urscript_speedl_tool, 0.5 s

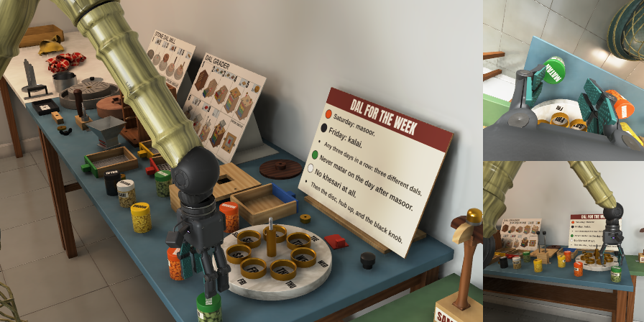R -102 658 906, 0 100 0, -61 0 79, 70. Base. Camera 757, -2 41 91, 100 4 0

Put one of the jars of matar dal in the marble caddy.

speedl(in_tool([0.018, -0.048, 0.018, 0.00, 0.00, 0.00]), a=5)
rq_move(96)
set_base([0.000, 0.000, 0.000])
